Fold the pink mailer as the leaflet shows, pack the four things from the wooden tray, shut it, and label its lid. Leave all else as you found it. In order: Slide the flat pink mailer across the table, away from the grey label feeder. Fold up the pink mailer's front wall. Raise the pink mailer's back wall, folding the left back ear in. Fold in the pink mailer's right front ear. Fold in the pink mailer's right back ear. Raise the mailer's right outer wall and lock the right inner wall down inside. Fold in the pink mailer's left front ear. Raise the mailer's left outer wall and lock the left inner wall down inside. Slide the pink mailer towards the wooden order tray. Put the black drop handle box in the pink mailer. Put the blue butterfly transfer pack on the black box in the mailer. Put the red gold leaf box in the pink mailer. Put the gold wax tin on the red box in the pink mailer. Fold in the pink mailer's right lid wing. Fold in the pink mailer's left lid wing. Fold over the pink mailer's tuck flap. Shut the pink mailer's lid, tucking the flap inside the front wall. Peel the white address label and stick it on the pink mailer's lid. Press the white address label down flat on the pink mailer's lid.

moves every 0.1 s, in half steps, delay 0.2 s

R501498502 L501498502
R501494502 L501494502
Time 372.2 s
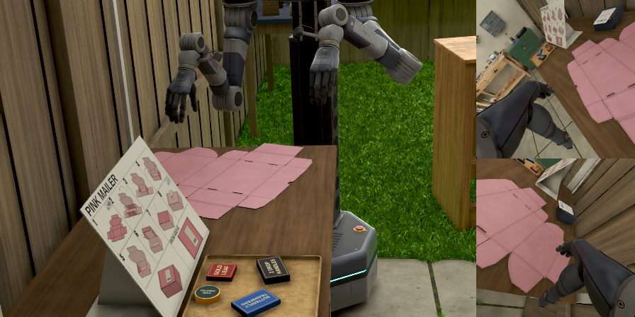C520 R450667808500600500462500407096t515488623i521606624m504606625r487607622l472604602e482675874 L552645762500600500538500593096t515512623i521394624m504394625r487393622l472396602e623639804

R499482503e500482500 L501480502e497482499
R499470503e501468502 L499468503e498468501
R499468503e501468502 L499468503e500468500
R501482502e500482500 L500482504e500482500
R501494502 L501494502
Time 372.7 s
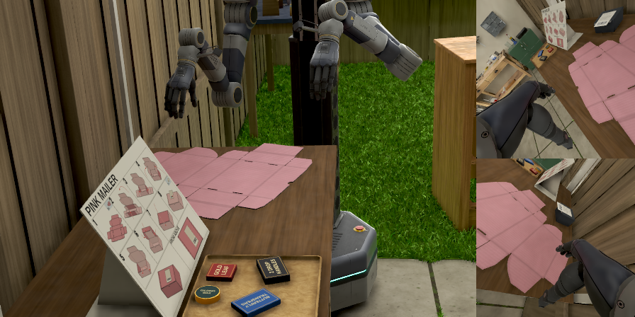C520 R450662808500600500462500407096t515488623i521606624m504606625r487607622l472604602e482671874 L552640761500600500538500593096t515512623i521394624m504394625r487393622l472396602e623636804

hold
hold
hold
hold
B500502499
B500506495
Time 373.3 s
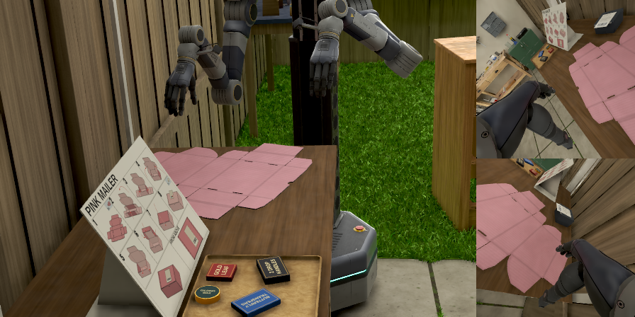C520 R450661808500600500462500407096t515488623i521606624m504606625r487607622l472604602e482669874 L552639761500600500538500593096t515512623i521394624m504394625r487393622l472396602e623633804

B500513490
B500519486
B500526481
B500531477
B500537472
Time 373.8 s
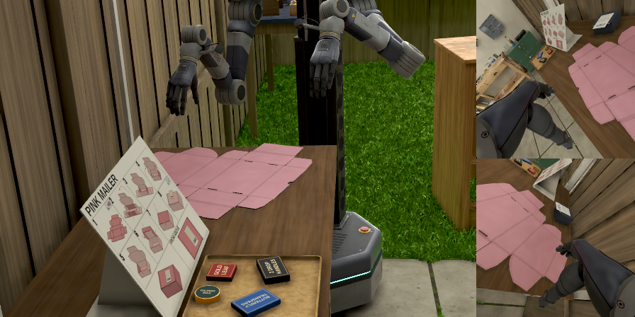C520 R452661809500600500459500409096t515488623i521606624m504606625r487607622l472604602e486669874 L553639759500600500541500591096t515512623i521394624m504394625r487393622l472396602e625633801

B501542468
B501547464
B501551462
B501556459
B502560456
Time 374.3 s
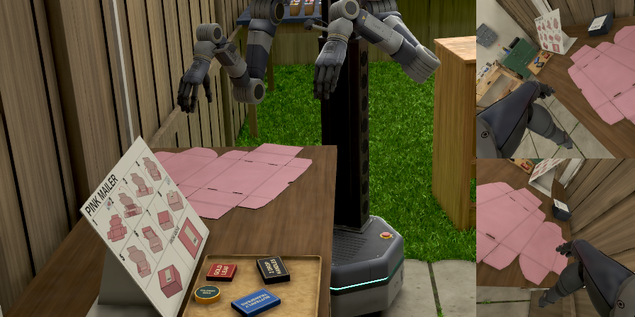C520 R462661813500600500448500414096t515488623i521606624m504606625r487607622l472604602e502669873 L556639751500600500552500586096t515512623i521394624m504394625r487393622l472396602e632633785

B502563453
B502565451
B502567449
B503568448
B503570447
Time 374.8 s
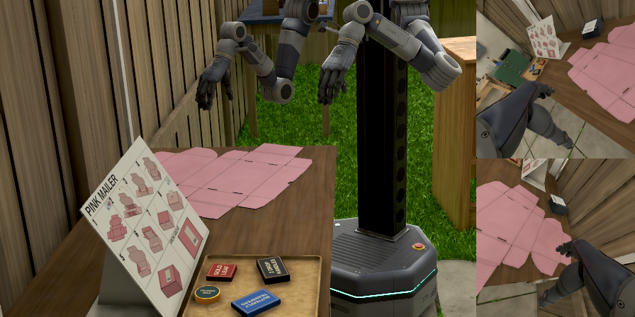C520 R478661815500600500434500425096t515488623i521606624m504606625r487607622l472604602e527669868 L559639738500600500566500575096t515512623i521394624m504394625r487393622l472396602e640633758

B502570447
B502570447
B502569448
B502568449
B502566451
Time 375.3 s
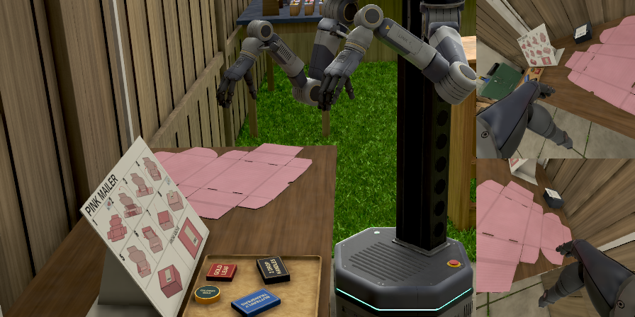C520 R495660815500600500420500440096t515488623i521606624m504606625r487607622l472604602e553669857 L559639723500600500580500560096t515512623i521394624m504394625r487393622l472396602e642633727

B502563452
B502560454
B502557457
B501553461
B501549464
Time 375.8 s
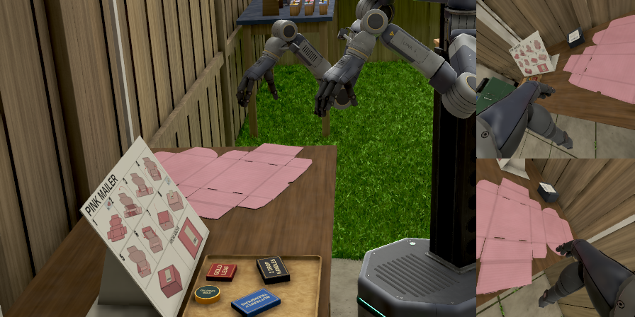C520 R511661812500600500410500456096t515488623i521606624m504606625r487607622l472604602e576669842 L557639709500600500590500545096t515512623i521394624m504394625r487393622l472396602e639633697

B501544467
B501539470
B500533475
B500527480
B500521484
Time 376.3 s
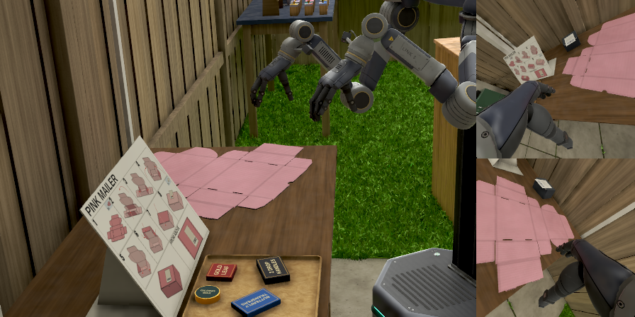C520 R521660807500600500405500468096t515488623i521606624m504606625r487607622l472604602e590669828 L554639700500600500595500533096t515512623i521394624m504394625r487393622l472396602e633633676

B500515488
B500509493
B500504497
B503507494
B508516486
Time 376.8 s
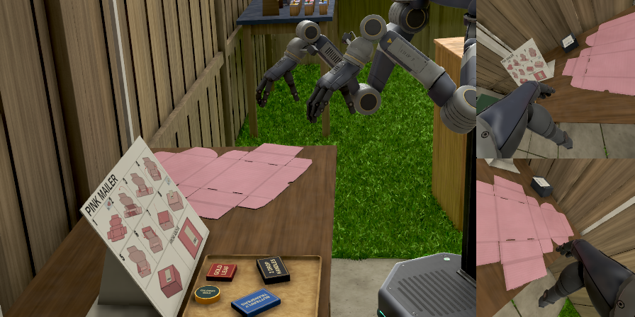C520 R525661806500600500404500472096t515488623i521606624m504606625r487607622l472604602e596669822 L552639697500600500596500528096t515512623i521394624m504394625r487393622l472396602e630633668

B513527476
B517537469
B521545462
B525551456
B528555452
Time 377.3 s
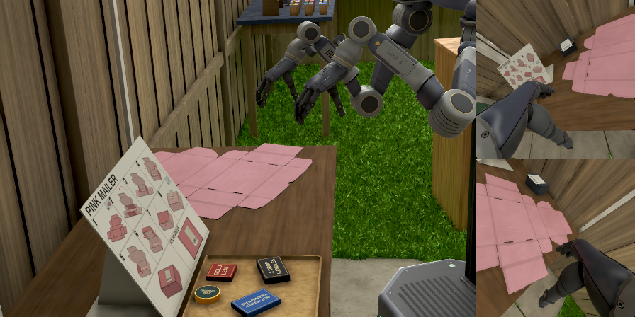C520 R524661803500600500402500480096t515488623i521606624m504606625r487607622l472604602e596669815 L543639692500600500598500520096t515512623i521394624m504394625r487393622l472396602e620633659

B529557449
B529557448
B529557450
B527554453
B525549456
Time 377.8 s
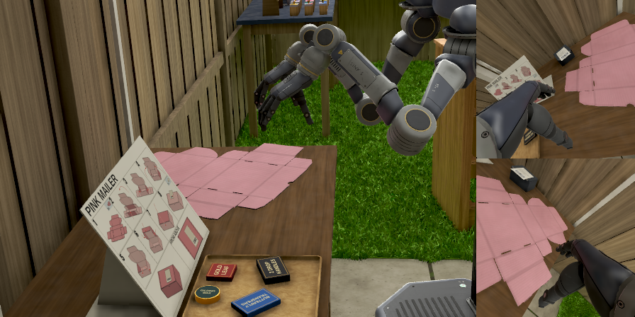C520 R522661796500600500400500499096t515488623i521606624m504606625r487607622l472604602e595669795 L519639684500600500600500501096t515512623i521394624m504394625r487393622l472396602e590633637

B521543461
B517536469
B513527477
B508516485
B503506494
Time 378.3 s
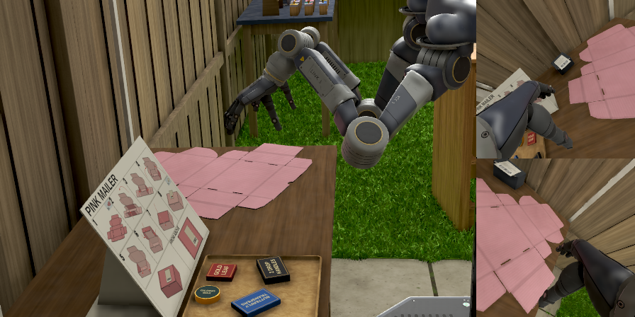C520 R519661791500600500401500513096t515488623i521606624m504606625r487607622l472604602e592669778 L500639680500600500599500487096t515512623i521394624m504394625r487393622l472396602e562633623

hold
hold
hold
hold
hold
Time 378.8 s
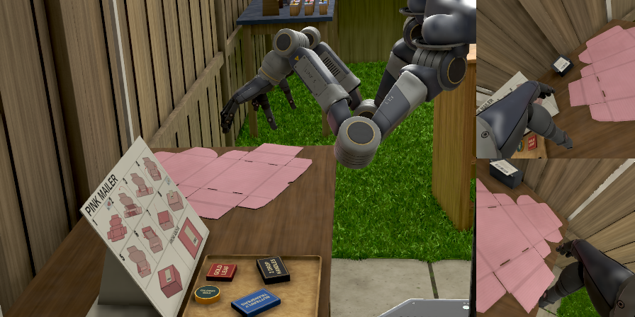C520 R520661791500600500401500515096t515488623i521606624m504606625r487607622l472604602e591669775 L499639681500600500599500485096t515512623i521394624m504394625r487393622l472396602e557633621

hold
hold
hold
R494528511499510498500 L477526513499506498500
R484558524498522494500 L452556525499512498500
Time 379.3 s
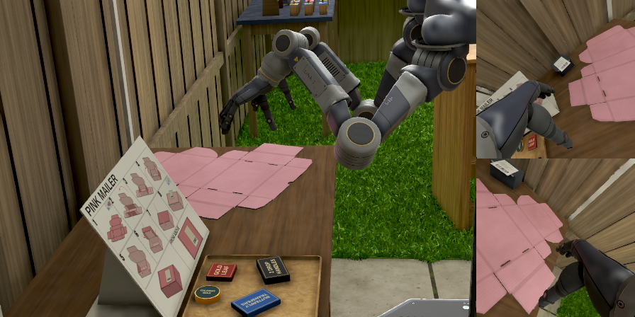C520 R519661791500600500401500515096t515488623i521606624m504606625r487607622l472604602e591669775 L498639680500600500599500485096t515512623i521394624m504394625r487393622l472396602e557633621

R479570528498526494500 L441568530499514498500
R479568528498526494500 L441566530499514498500
R481566527498526494500 L443566529499514498500
R481564527499526496500 L443566529499514498500e484504530
R483556522499522496500 L443564529499514498500
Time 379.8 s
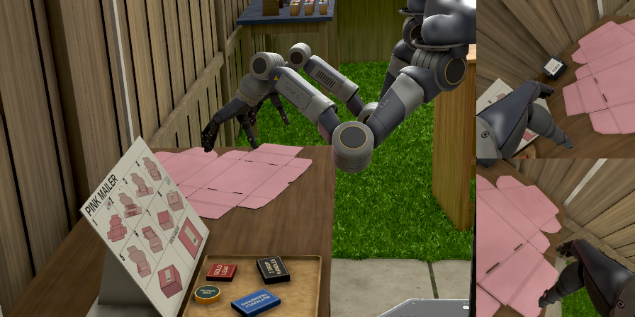C520 R514676797505600497406506535096t515488623i521606624m504606625r487607622l472604602e594671774 L485654687503600499597497474096t515512623i521394624m504394625r487393622l472396602e555637627

R488542518499516498500 L443564529499514498500
R493520509500508500500 L441566530499514498500
L441566530499514498500
R502498499 L441564530500514500500
L443562529498514501500
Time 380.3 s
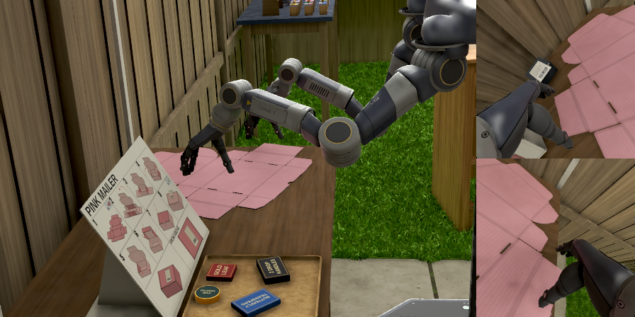C520 R511688801508600495413509548096t515488623i521606624m504606625r487607622l472604602e595672773 L468673695507600497592493462096t515512623i521394624m504394625r487393622l472396602e550638637

L451552523498512501500
R503498501 L462540519500510500500
L480520510
hold
L502496499
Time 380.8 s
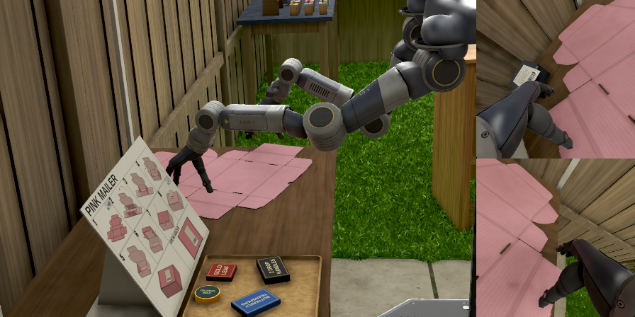C520 R511688801507600495413509548096t515488623i521606624m504606625r487607622l472604602e596672773 L455688701508600495587490452096t515512623i521394624m504394625r487393622l472396602e543634654

hold
hold
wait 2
L504496500
hold
hold
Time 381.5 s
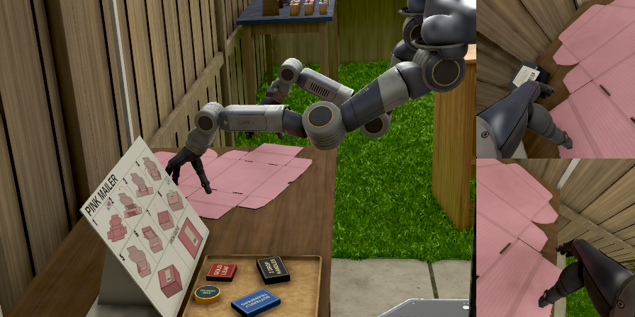C520 R511688802507600495413509548096t515488623i521606624m504606625r487607622l472604602e596672773 L455688701508600496587491452096t515512623i521394624m504394625r487393622l472396602e543633655

hold
R506514498 L506514498
R509532494 L509530494
R510538494 L510538494
R509534496 L511534496
R506520498 L507520497
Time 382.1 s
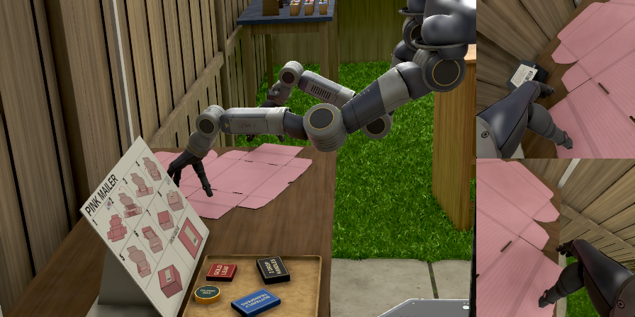C520 R511691801507600495413509548096t515488623i521606624m504606625r487607622l472604602e598673773 L456691701508600496587491452096t515512623i521394624m504394625r487393622l472396602e544635655

R504506499
hold
hold
R512500493 L512498493
R522500489 L525498488e511510468
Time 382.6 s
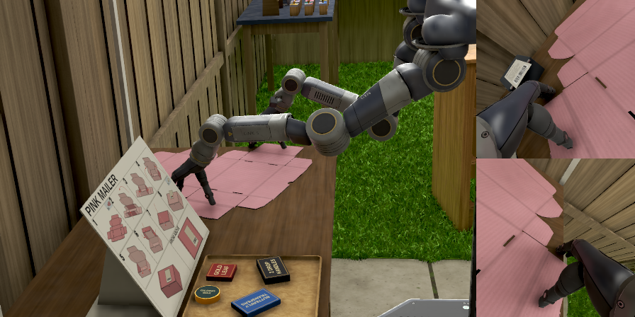C520 R512696800507600496413508548096t515488623i521606624m504607625r487607622l472604602e601674772 L457696700507600496587491452096t515512623i521394624m504394625r487393622l472396602e545637655

R525500488499496498500 L544498481500496500500
R526500490499490498500m500498501 L557498475500490500500
R525500492499488498500m500497501 L564498473500488500500
R523500493499488498500 L565498474499488498500
R521500494500488500500 L563500475499490498500
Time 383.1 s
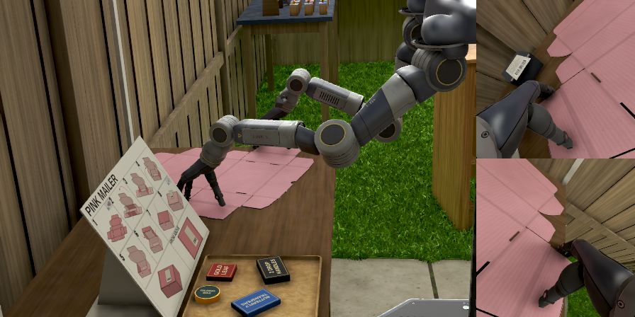C520 R517696798507600496411508545096t515488623i521606624m504608625r487607622l472604602e605676771 L465695696507600496589492455096t515512623i521394624m504393625r487393622l472396602e550643644

R520500492500488500500m500497501 L561502476499490498500
R519500493499488498500 L564500477499488498500m500502500e543528468
R517500493499488498500m500497500 L564500477501488497500m500503501e545526472
R517500493499488498500 L564500477501488497500e547528477
R516502492500488500500m501497500 L564500477499488498500e549530483
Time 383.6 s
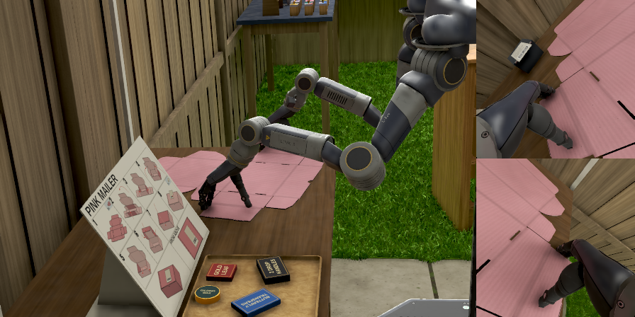C520 R522695796508600497407508535096t515488623i521606624m504607626r487607622l472604602e609677770 L482695689507600497593492465096t515512623i521394624m504392625r487393622l472396602e563653633

R516500492500488500500 L562502478499488498500e551530487
R516500492499488498500 L563502480499488498500e552528490
R516500492499488498500m500499500 L565502479499488498500m500503500e554528494
R516500492500488500500 L563502480499488498500
R514500492500490500500 L554500483499490498500
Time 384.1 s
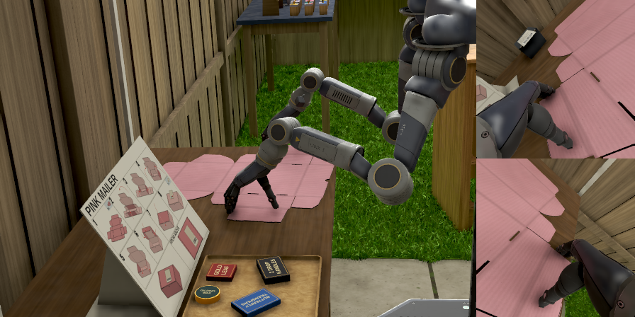C520 R526695794508600498403508524096t515488623i521606624m504605625r487607622l472604602e613678770 L499695683508600498597492476096t515512623i521394624m504393625r487393622l472396602e578662628

R510500494500494500500m500500501 L541500488499494498500
R505500496500496500500 L523500493499496498500
hold
hold
hold
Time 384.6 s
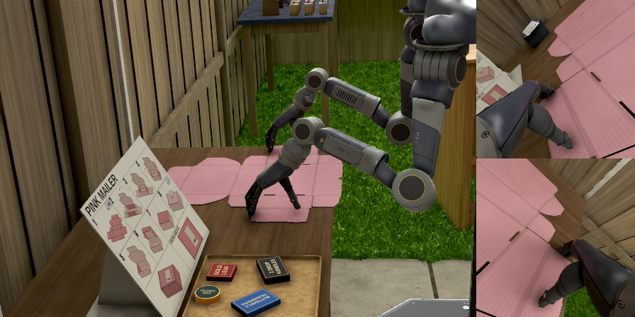C520 R529695792508600499402508516096t515488623i521606624m504606626r487607622l472604602e615678769 L511695679508600499598492484096t515512623i521394624m504394625r487393622l472396602e590668629

Lm499500501
B499500500
Rm501501500 B491498500
B476495500
R509500501m500499500 Lm500501501 B461492500
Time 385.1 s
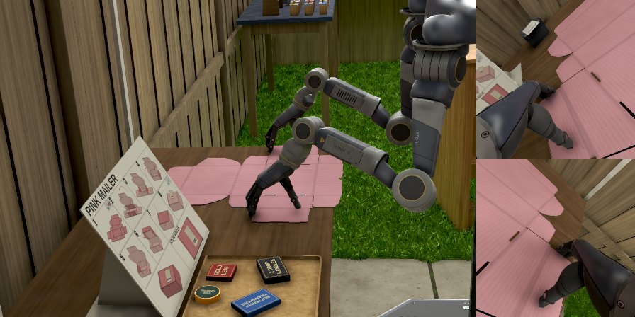C520 R529695792508600499402508516096t515488623i521606624m504606626r487607622l472604602e615678769 L511695679508600499598492484096t515512623i521394624m504394626r487393622l472396602e590668629

Rm500496500 Lm501505501 B453491499
Rm499496500 B454491499
L501502502 B464493499
R492504501499500498500 Lm500499500 B479496500
Rm500500501
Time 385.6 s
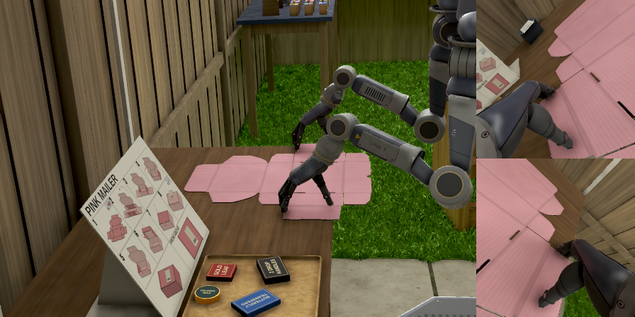C520 R553695793508600499402508516096t515488623i521606624m504606625r487607622l472604602e636679770 L535694680508600499598492484096t515512623i521394624m504395626r487393622l472396602e611668630

R491504499
hold
Rm500503500
Rm501505499 Lm499496499
Rm501506499 Lm499496499
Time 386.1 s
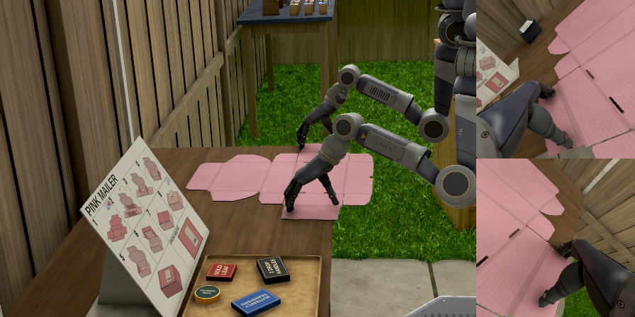C520 R554695794508600499402508516096t515488623i521606624m504602626r487607622l472604602e641678771 L536695681508600499598492484096t515512623i521394624m505397626r487393622l472396602e615667630

Lm499496499
Rm500505500
Rm500505500
Lm500497500
R500500500500500500500 L500500500500500500500
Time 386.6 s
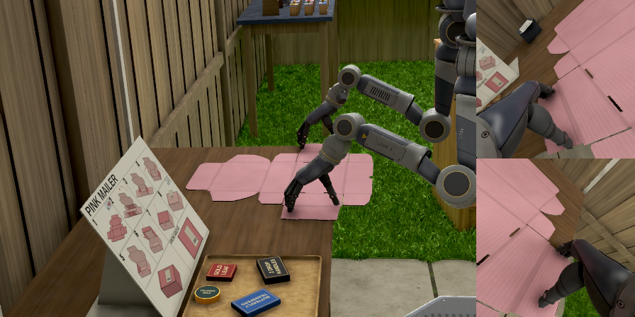C520 R555695794508600499402508516096t515488623i521606624m504606625r487607622l472604602e641678771 L537695681508600499598492484096t515512623i521394624m504394625r487393622l472396602e616668630

R501502497 L501502497
R500504494 L502504493m500499501
R499504492499502498500 L493506492499502498500
R499502492499504496500m501500500 L479504495499504498500
R497502493 L483506496
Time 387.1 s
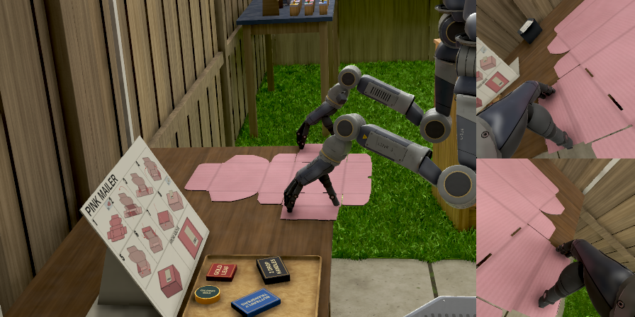C520 R554695793507600499402507517096t515488623i521606624m503609625r487607622l472604602e641678770 L536695680507600499598493484096t515512623i521394624m505392625r487393622l472396602e616668630

R498502494499496498500m501498500 L507506495500498496500
L519506495500496496500m498498500
hold
R504502499499498498500m502499501 L507504497m498504501
Rm502498501 Lm498506501
